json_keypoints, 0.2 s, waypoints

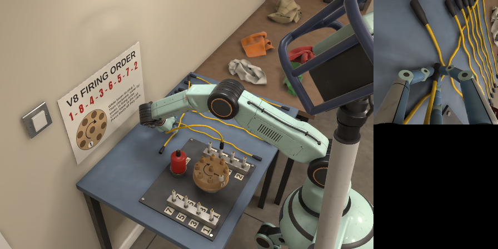R 619 -104 839, 2 -66 -75, -86 -40 32, 9, tips 0 -12 145, 13 8 146, -8 7 145. Base. Camera -7 830 1904, 37 -63 -69, -86 -52 1
{"arm": {"points": [616.4, -25.5, 929.3, 631.2, -98.4, 834.0, 605.9, -110.1, 843.5], "thumb": [0.0, -12.3, 145.1], "index": [12.9, 8.3, 146.2], "middle": [-8.0, 7.0, 145.1]}, "base": [0.0, 0.0, 0.000]}

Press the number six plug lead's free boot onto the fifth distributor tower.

{"arm": {"points": [616.1, -25.1, 927.4, 634.3, -95.9, 830.4, 601.8, -111.0, 842.7], "thumb": [0.0, 10.4, 130.8], "index": [-17.5, -9.8, 122.4], "middle": [18.2, -10.5, 122.3]}}
